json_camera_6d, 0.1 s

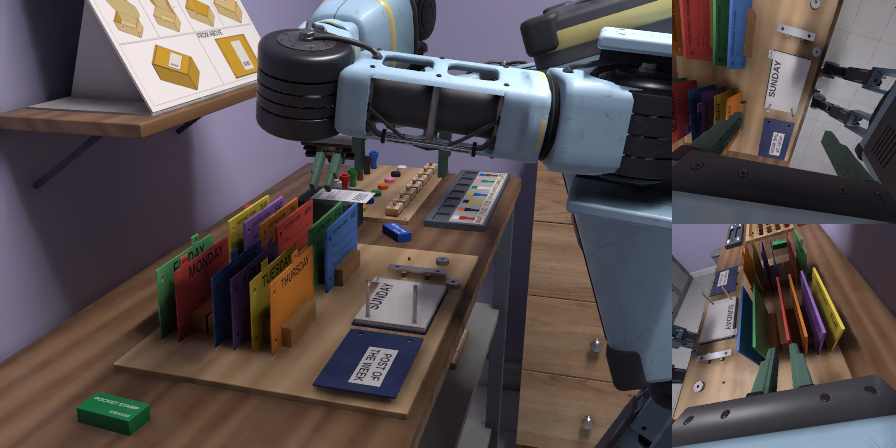R -26 -74 1431, -23 83 -50, -95 -9 29, 17. L 92 -83 1118, 1 95 30, 95 9 -30, 110. Base. Camera 1357, 0 -95 -31
{"right": {"position": [-0.026, -0.074, 1.431], "rotation": [-0.197, -0.545, -0.815, -0.952, -0.092, 0.292], "gripper": 0.017}, "left": {"position": [0.092, -0.083, 1.118], "rotation": [0.312, -0.290, 0.905, 0.950, 0.089, -0.299], "gripper": 0.110}, "base": [0.000, 0.000, 0.000]}

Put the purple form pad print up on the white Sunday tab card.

{"right": {"position": [-0.070, -0.075, 1.446], "rotation": [-0.199, -0.539, -0.819, -0.951, -0.095, 0.293], "gripper": 0.017}, "left": {"position": [0.091, -0.083, 1.118], "rotation": [0.309, -0.291, 0.905, 0.951, 0.091, -0.296], "gripper": 0.110}, "base": [0.000, 0.000, 0.000]}
